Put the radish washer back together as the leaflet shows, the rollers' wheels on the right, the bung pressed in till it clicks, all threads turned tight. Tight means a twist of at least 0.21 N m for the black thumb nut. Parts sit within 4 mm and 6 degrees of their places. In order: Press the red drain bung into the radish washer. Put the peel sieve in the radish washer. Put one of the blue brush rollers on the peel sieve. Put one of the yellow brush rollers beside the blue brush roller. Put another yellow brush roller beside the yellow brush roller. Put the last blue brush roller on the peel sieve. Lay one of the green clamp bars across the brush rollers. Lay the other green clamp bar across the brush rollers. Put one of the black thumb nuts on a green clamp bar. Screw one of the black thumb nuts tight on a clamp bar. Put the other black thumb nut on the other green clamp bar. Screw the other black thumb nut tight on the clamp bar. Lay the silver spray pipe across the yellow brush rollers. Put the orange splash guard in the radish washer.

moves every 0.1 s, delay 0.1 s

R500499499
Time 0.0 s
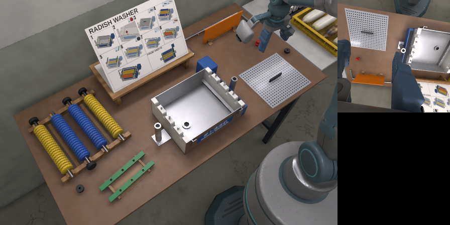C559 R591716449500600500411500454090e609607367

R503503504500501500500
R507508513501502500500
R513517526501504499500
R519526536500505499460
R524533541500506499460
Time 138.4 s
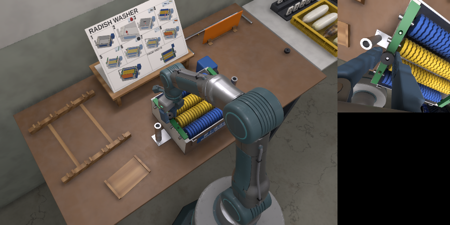C559 R502760398498600500569501572029e549646331

hold
R501499499500500500500
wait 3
R501499499500499500510
hold
R501499499499499499500
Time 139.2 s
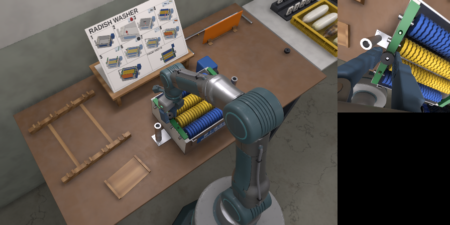C559 R502760398498600500569501572029e549646331

hold
hold
hold
R500499499501497500500
R500499501501487500500
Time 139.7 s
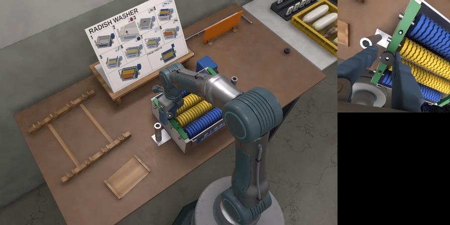C559 R502761398499600499568501573039e549646331

R499499503500474500500
R496498504500459500500
R494499503500449500500
R490499500500444501500
R486499498500443501500
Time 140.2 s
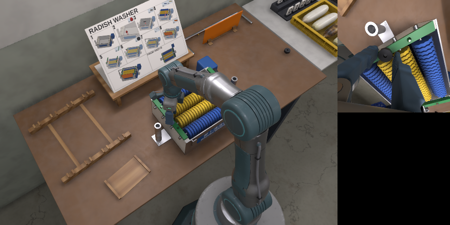C559 R501760400500600499508501600039e547647333

R490500497500442500500
R493499496500442500500
R495499494500442501500
R496499493500443501500
R497499492500444500500
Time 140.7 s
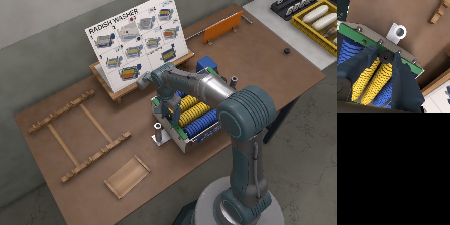C559 R496760398501600500416500555039e546647333

R498499492500448500500
R501499493499459500500
R503499496499472500487
R503499498500486500500
hold
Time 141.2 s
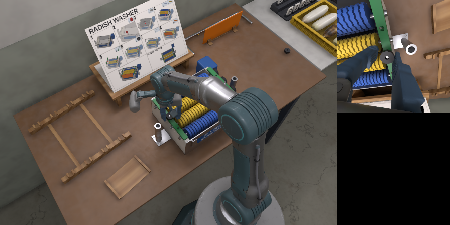C559 R496760395501600501402501483033e546647331

R501499499500500500500
R501499499500504500500
R501499501500514500494
R501499502500527500500
R501499505500542500500
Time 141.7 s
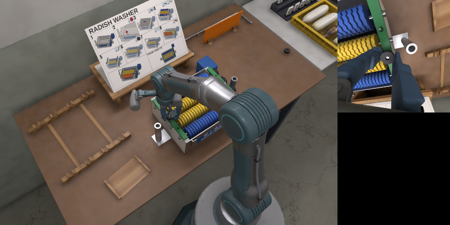C559 R496760395501600501400501495029e546647331

R502499505500552500500
R504499506500557500500
R505499505500559500500
R506499504500560500500
R507499502500559499500
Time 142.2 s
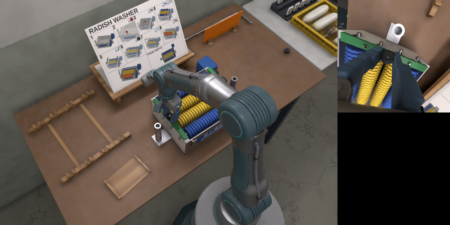C559 R498760398500600499442501581028e546647333

R507499501500558499500
R506499499500554499500
R505499499500543499500
R503499499500529499500
R501499499500515500500
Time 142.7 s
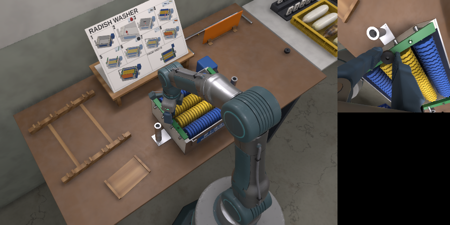C559 R501760399499600499530501595028e548647332

hold
hold
R501499499500505500500
R501499499500510500500
R502499498500512500500
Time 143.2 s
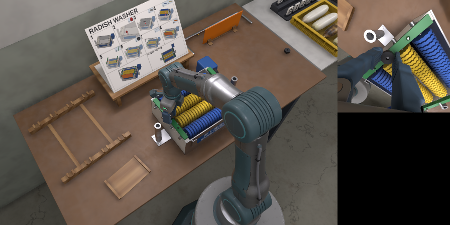C559 R501760398499600499543501590028e548647332

R502499498500512500500
R502499498500513500500
R502500498500512500500
R501500498500509500500
R501499499500498500500
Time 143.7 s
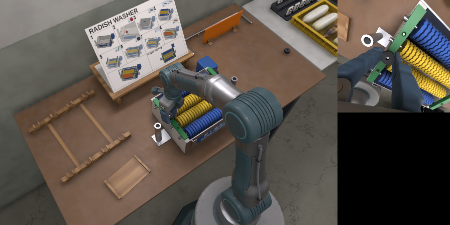C559 R502760398499600499560501580028e549646331

hold
hold
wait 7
R500499499500499500510
hold
hold
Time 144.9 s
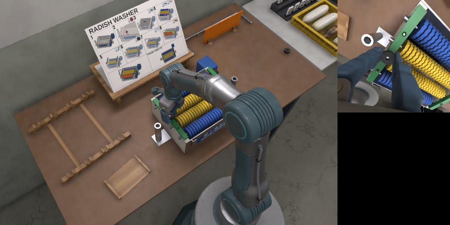C559 R502760398499600499558501581028e549646331

hold
hold
hold
R500499500500494500500
R500499502500485500500
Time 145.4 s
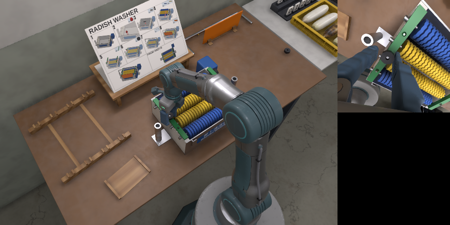C559 R502760398499600499557501582038e549646331

R498499503500472500500
R496499503500460500500
R494499501500452500500
R493499500500449500500
R493499498500448501500
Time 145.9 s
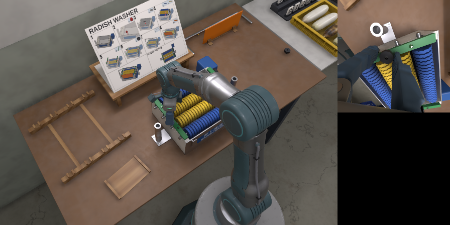C559 R500760400500600499494501600038e547647333

R493499497500448501500
R494499495500448500500
R495499495500449500500
R497499494500456500500
R500499494500466501500
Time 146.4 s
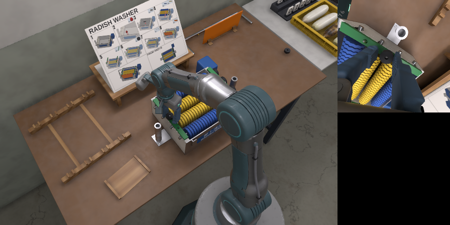C559 R496760398501600500415501553038e546647333

R502499496500479501487
R502499498500491500500
hold
hold
hold
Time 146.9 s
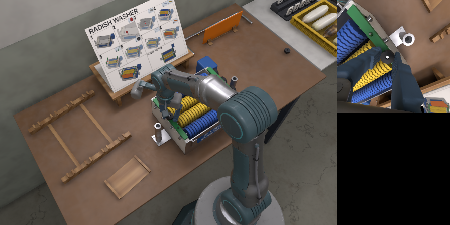C559 R496760397501600500404500529030e546647332

R502499498499501500493
R502499498499504500504
R502499499500510500500
R503499500500514500500
R501499499500495500500
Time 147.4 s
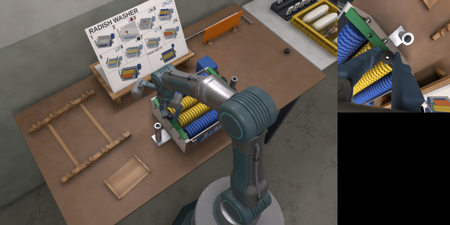C559 R496760397500600500407500536030e546647332

hold
R501499500500495500500
hold
hold
R501499501500506500500
R502499501500512500500
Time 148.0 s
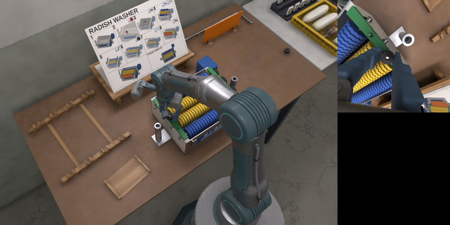C559 R496760397500600500405500530030e546647332

R502499501500515500500
R502499502500515500500
R502499501500511500500
R501499501500507500500
R501499501500506500500
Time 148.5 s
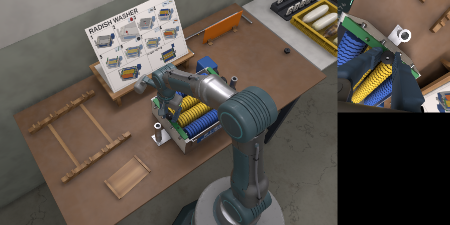C559 R496760397500600500414500550029e546647332

R501499501500506500500
R501499501501506500500
R501499499500499500500
hold
hold
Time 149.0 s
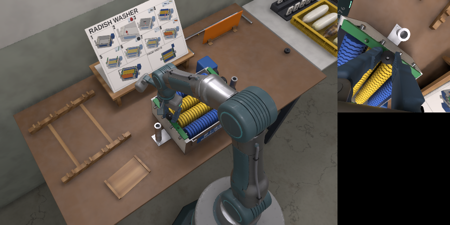C559 R497760397500600499416500554029e546647332

R500499499500499500500
hold
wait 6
R501499500500506500500
R501499500500512500500
R502499501500515500500
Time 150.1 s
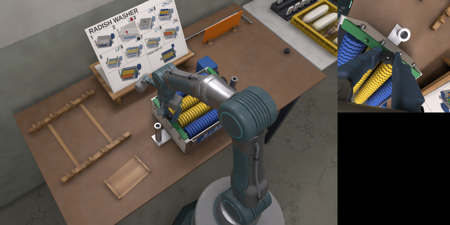C559 R497760397500600499417500555029e546647332

R500499499500495500500
hold
hold
hold
hold
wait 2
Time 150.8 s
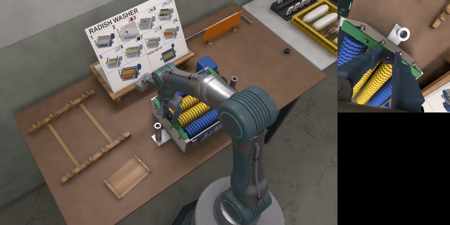C559 R497760397500600499417501556028e546647332

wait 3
R501499500500506500500
R501499500500512500500
R502499501500516500500
R500499499500496500500
hold
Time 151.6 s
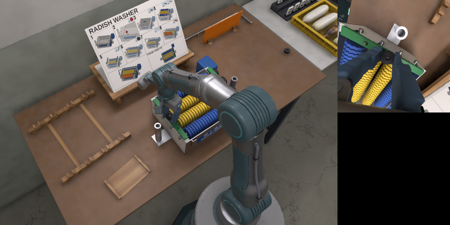C559 R497760398500600499425501567029e546647333

hold
hold
hold
R501499500500505500500
R501499500500511500500
R502499501500515500500
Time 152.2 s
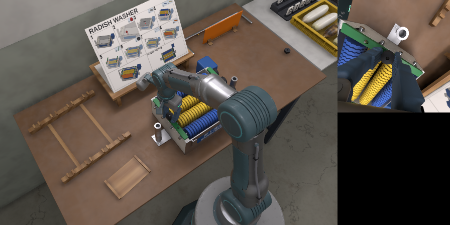C559 R497760398501600499421501562029e546647333

R500499499500496500500
hold
hold
hold
hold
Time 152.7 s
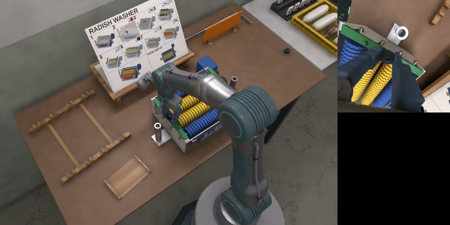C559 R497760398501600499422501563028e546647333

R501499500500506500500
R502499500500512500500
R501499499500500500500
hold
R500499499
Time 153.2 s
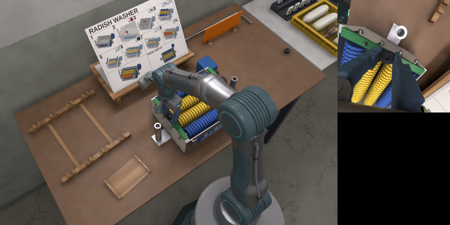C559 R497760398500600499424501565029e546647333

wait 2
R500499499500500500500
R501499500500506500500
R501499500500512500500
R501499499500500500500
hold
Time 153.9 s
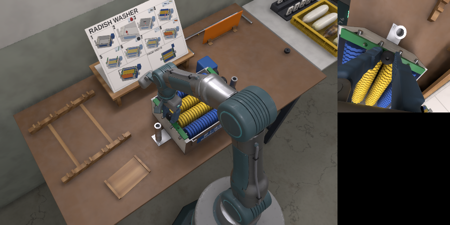C559 R497760398500600499429501570029e546647333

hold
hold
hold
R501499500500506500500
R502499500500512500500
R502499500500515500500
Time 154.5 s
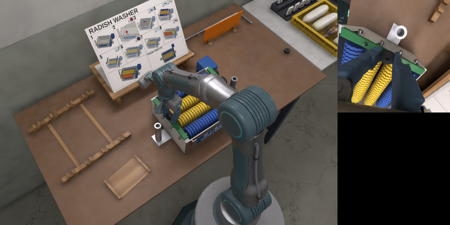C559 R497760398500600499427501568029e546647333

R502499500500515500500
R503499500500511500500
hold
hold
R501499499500500500500
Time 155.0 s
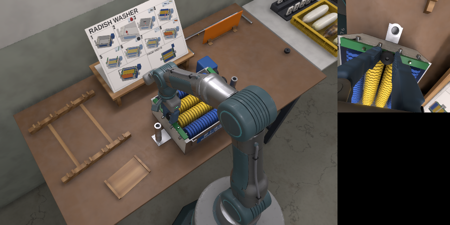C559 R497760398500600499440501580030e546647333

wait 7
R501499499500500500512
hold
hold
hold
R501499499
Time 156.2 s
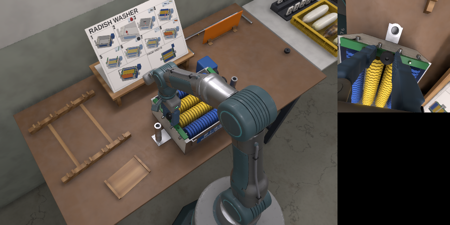C559 R497760398500600499440501580042e546647333

R501499500
R500499501500501500500
R500494502
R500486501
R500479500501500500500
R501476499
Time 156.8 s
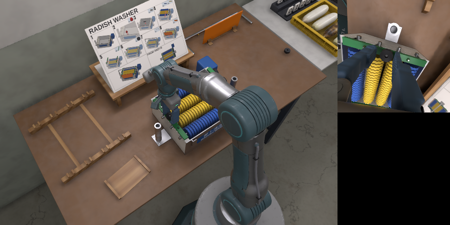C559 R497757399500600499441501581042e546647333

R501477499
R501480500500500500506
R500487500
hold
hold
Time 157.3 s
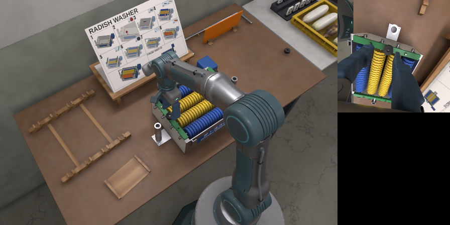C559 R497748399500600499441501581048e549646329

hold
B501498500
B502493500
B504486500
B506478500
B508471500
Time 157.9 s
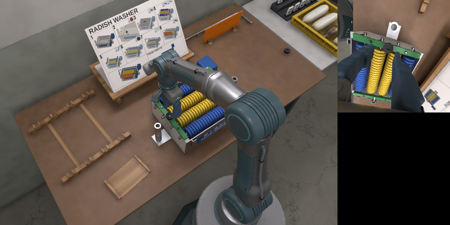C559 R499748401500600500441501581048e551646331

R502499500 B509465500
B511459500
B513453500
B515448500
B516443500
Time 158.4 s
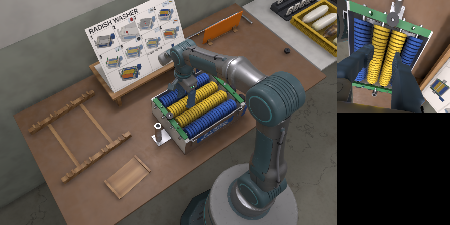C559 R514748415500600500441501581048e566646345

B517439500
B518436500
B518433500
B519431500
B519429500
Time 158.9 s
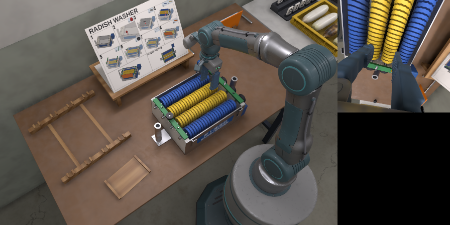C559 R539748438500600499441501581048e591646368

B519429500
B519429500
B519431500
B519433500
B518435500
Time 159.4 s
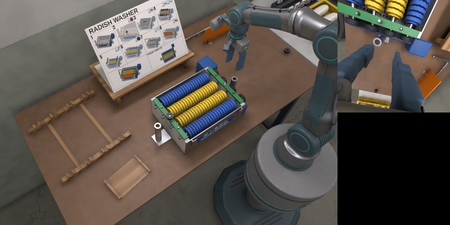C559 R568748464500600499441501581048e620646394

B517438500
B516442500
B515447500
B514452500
B512457500
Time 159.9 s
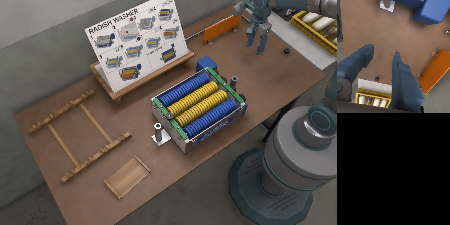C559 R593748487500600499441501581048e645646416

B510463500
B508470500
B506477499
B504484500
B502491500
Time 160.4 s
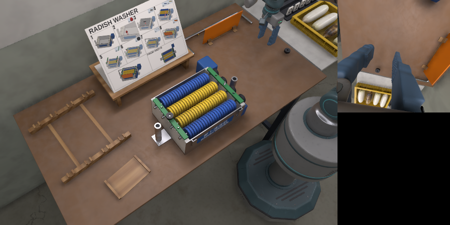C559 R607748500500600499441501581048e659646429

hold
hold
hold
hold
hold
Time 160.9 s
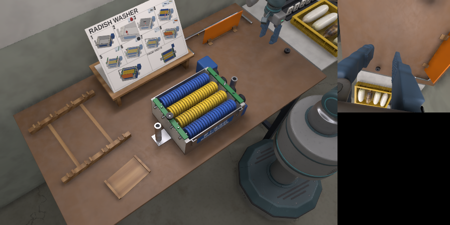C559 R609748501500600499441501581048e661646431

R509505505
R520513511
R533522517
R542528521500499501500
R547532523500497501500
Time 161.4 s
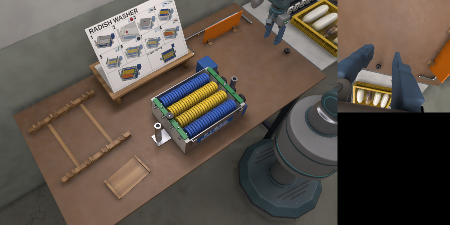C559 R619755507500600499441501581048e662646434

R549533523501497501500
R549534523502498500500
R547533522
R542530518
R535526513
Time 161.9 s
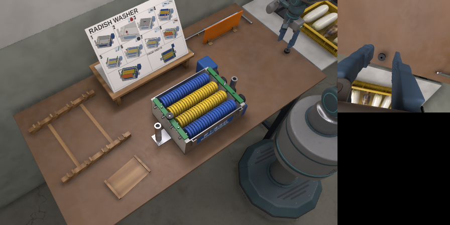C559 R643773520498600500438499579048e665650446

R525519508501501499500
R516513504
R507506501
R502501499500500499500
hold
